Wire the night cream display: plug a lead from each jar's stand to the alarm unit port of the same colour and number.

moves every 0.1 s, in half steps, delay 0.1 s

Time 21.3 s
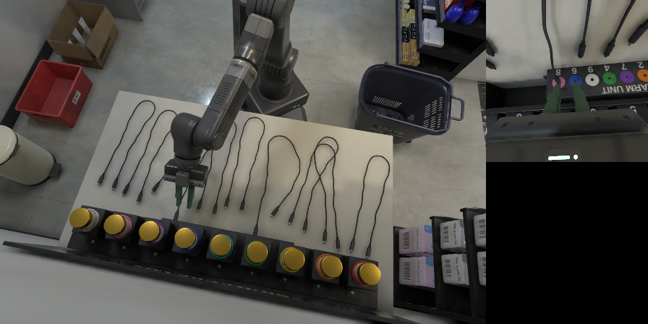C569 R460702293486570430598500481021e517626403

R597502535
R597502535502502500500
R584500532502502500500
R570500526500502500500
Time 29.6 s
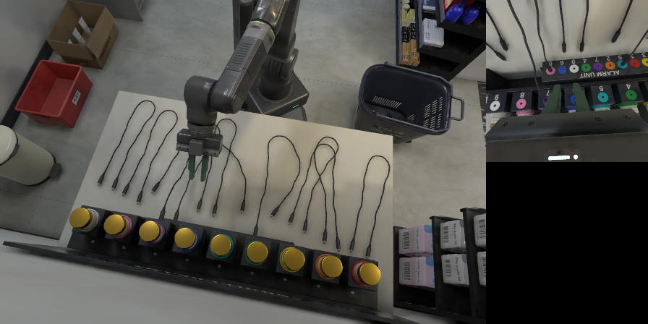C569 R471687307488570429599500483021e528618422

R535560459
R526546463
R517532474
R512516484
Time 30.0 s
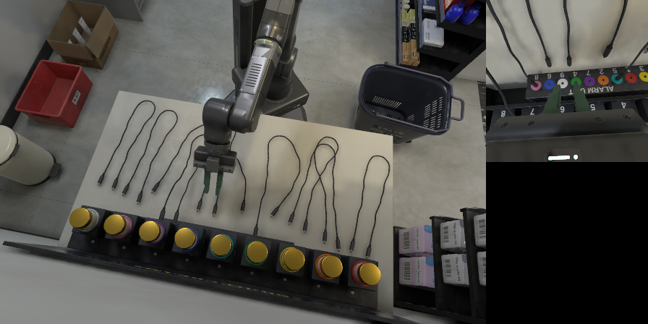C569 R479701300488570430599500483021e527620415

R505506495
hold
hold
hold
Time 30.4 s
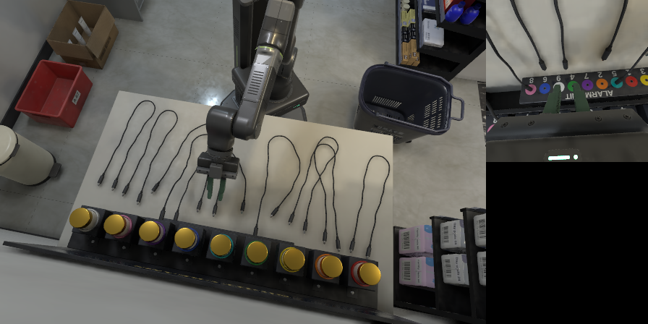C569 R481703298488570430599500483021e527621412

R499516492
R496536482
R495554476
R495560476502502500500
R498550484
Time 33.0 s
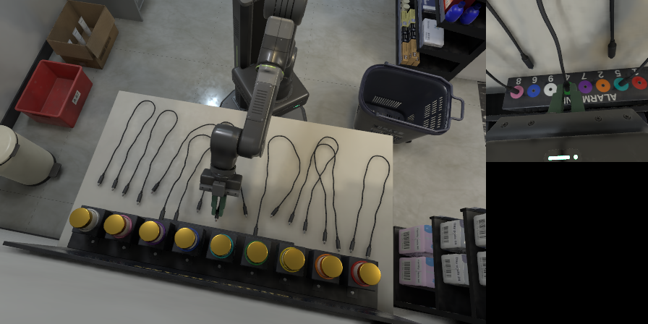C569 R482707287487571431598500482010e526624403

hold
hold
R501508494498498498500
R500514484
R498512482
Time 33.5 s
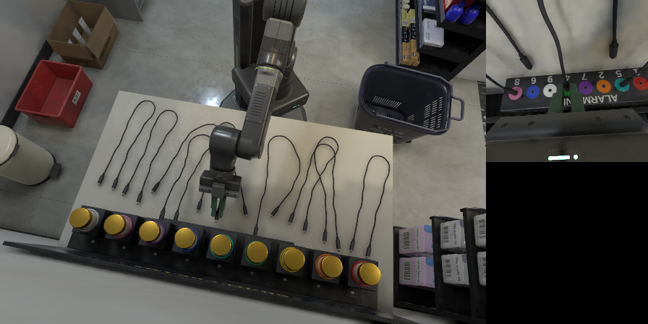C569 R482709285488570430599500483010e526625401

R498502484
R498498484
R498498482
R498498482
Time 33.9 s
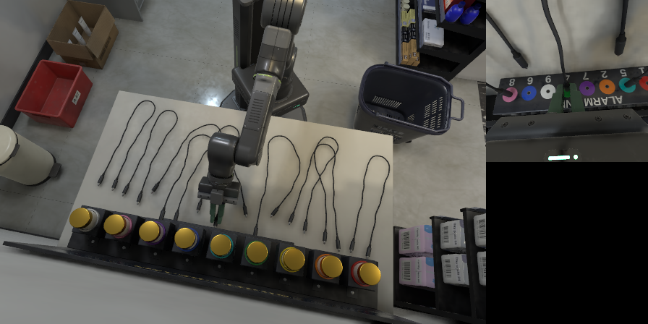C569 R481710281488571430599499483010e525627397

R499500476
R499500474
R499500478
R501498490
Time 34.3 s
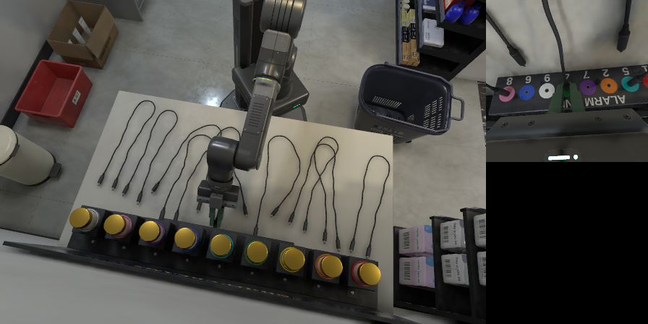C569 R481710279488572432599500483010e524628395

R500498500
R500498502
hold
hold
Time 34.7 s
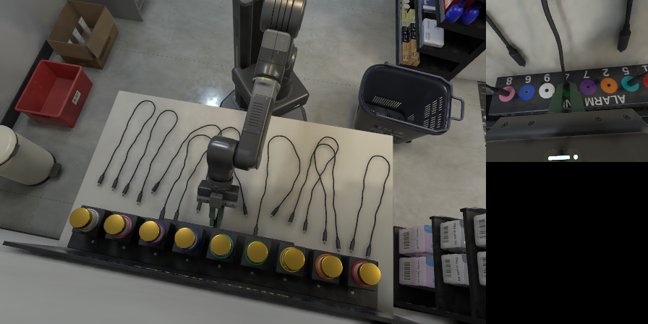C569 R481710279488571430599499483010e524628395

R502498500498500500511
hold
hold
hold
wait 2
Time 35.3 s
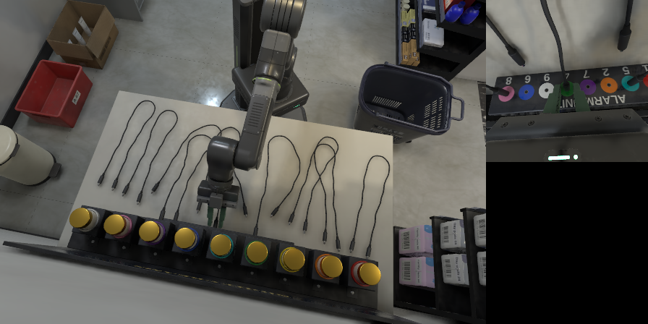C569 R481710279488570430599499483021e524628395

R503490508500498500500
R506480517500492502500
R516470530500486502500
R532464545500480500500
R549468553500474500500
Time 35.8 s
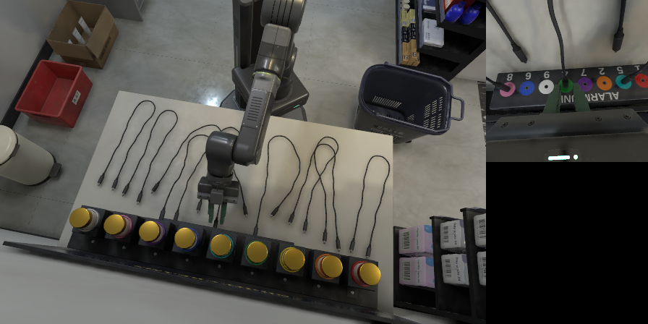C569 R483707282492570429599500488021e525626400

R563482555500472500500
R568496550500476500500
R561500541500480500500
R546500529500484500500
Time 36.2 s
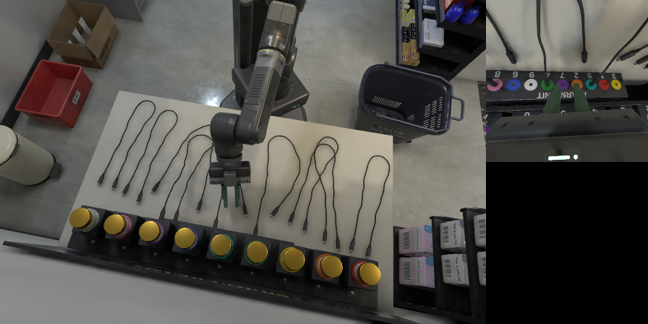C569 R495703293505570429600500507021e528621411

R531500521500488500500
R520502512
hold
hold
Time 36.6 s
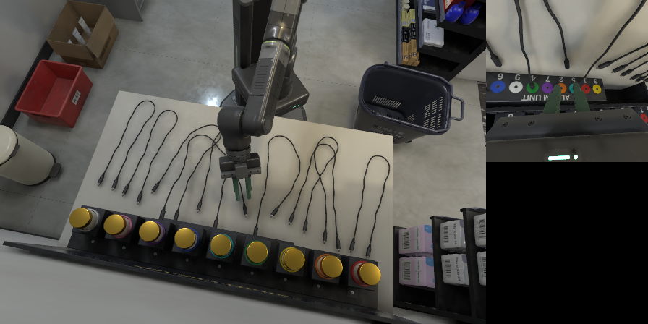C569 R502703298511570429599501516021e530620416

R500498502
hold
R502504500
R501516494502498500500
R502530486
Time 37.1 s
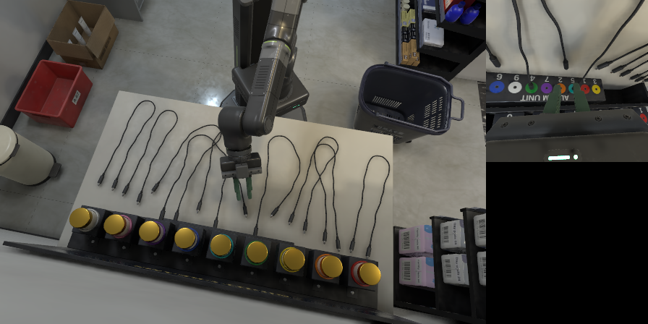C569 R502703298511570430599501516021e530620415

R503544477
R505548477
R504546483
R503536492
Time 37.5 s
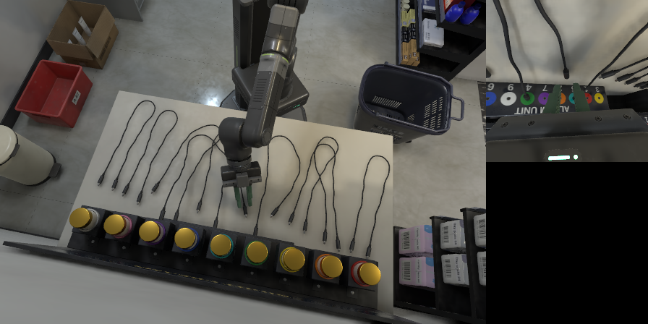C569 R503712293512571430599500517021e528622408

R502526498
R502514500
hold
hold
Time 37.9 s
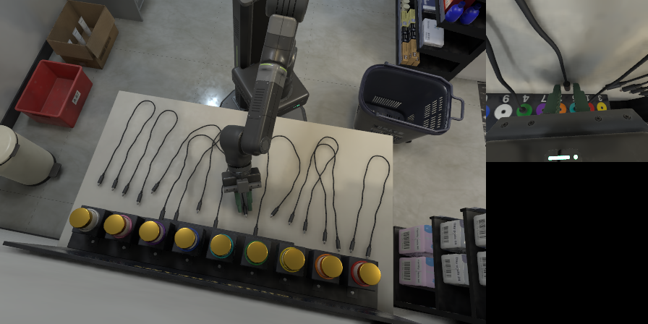C569 R503718292512571430599500517021e527624404

R500498504500500500479
hold
hold
hold
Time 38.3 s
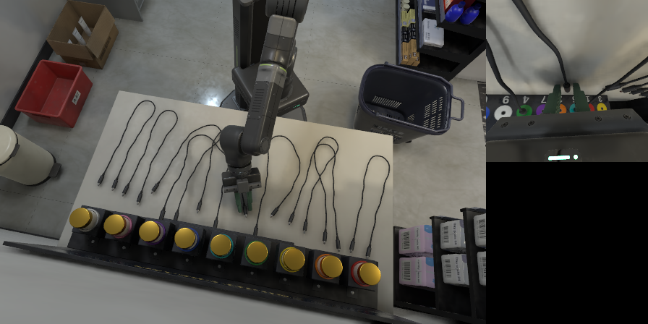C569 R503719292512571430599500517021e527624404

hold
hold
R502496502
R502482500500504500500
R500464500500508500500
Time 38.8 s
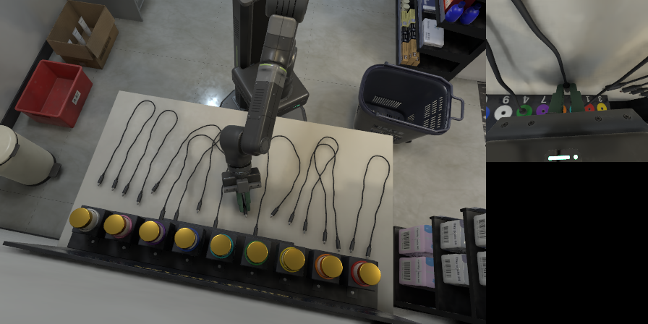C569 R503719292512571430599500517011e527624404

R500440502500516500500
R496426500500524500500
R475436495500530500500
R456460487500532500500
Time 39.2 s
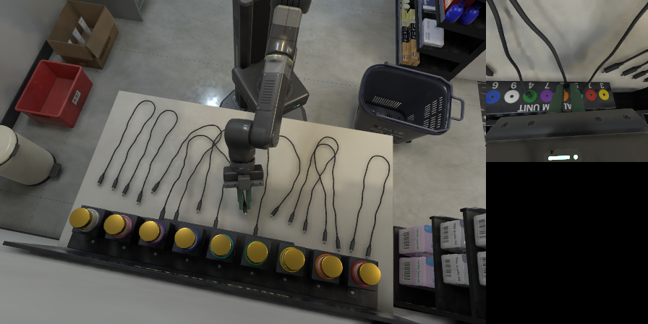C569 R503707292504571430600500505011e530621410

R453494477498526500500
R462520470498520500500
R477528475500512500500
R490520485500506500500
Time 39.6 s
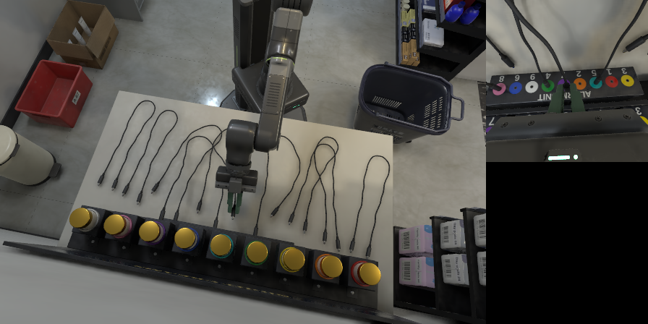C569 R494705287490571430599500486011e530623406

R497508494
hold
hold
hold
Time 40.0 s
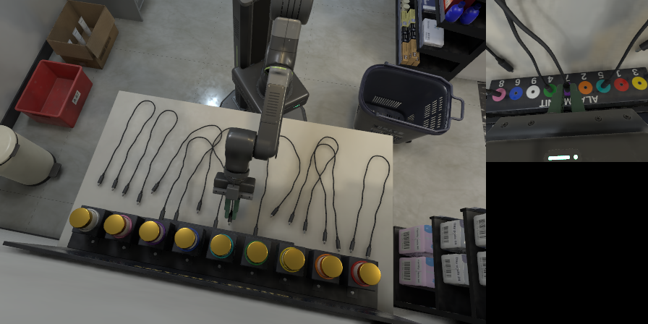C569 R492708285489571431599499483011e529624402

hold
R499508494498500502500
R498514484
R498512482
R498502484
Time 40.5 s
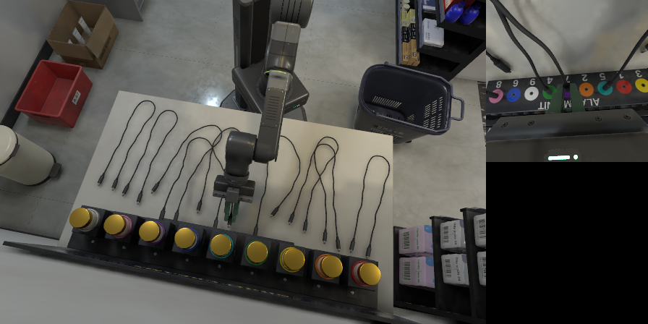C569 R492710282488571430599500483011e529625400

R498498484
R498498484
R498500480
R497502474
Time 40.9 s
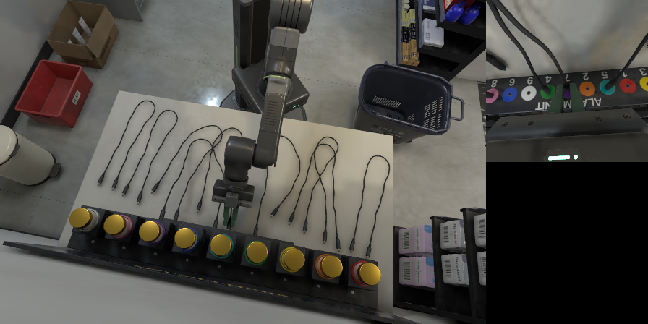C569 R491710280488571431599500483011e529626397

R496500470
R497500472
R499498488
R502496504
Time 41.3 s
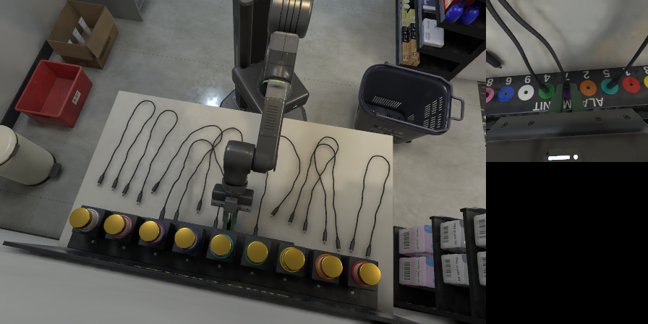C569 R491710277488572431599500483011e528628395

R503496506
hold
hold
R502496504500500500510
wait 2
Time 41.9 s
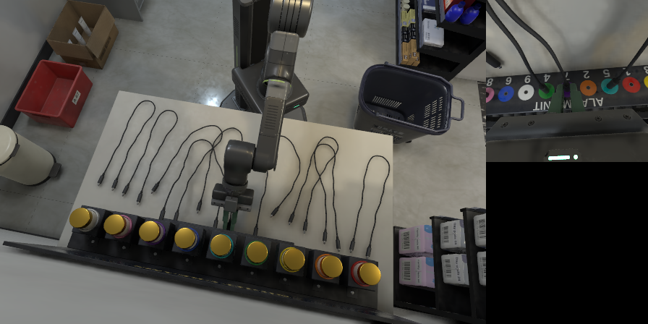C569 R491710277488571431599500483011e528627395

R501496506498500500500
R503490510498504500500
R506478519500508500500
R522464532500516500500
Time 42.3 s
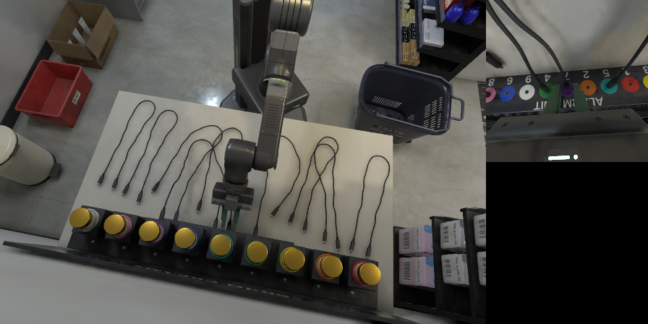C569 R491710278487570430598500482021e529627396

R545460543500524500500
R570468546498530500500
R587486540498530500500
R595498533500528498500
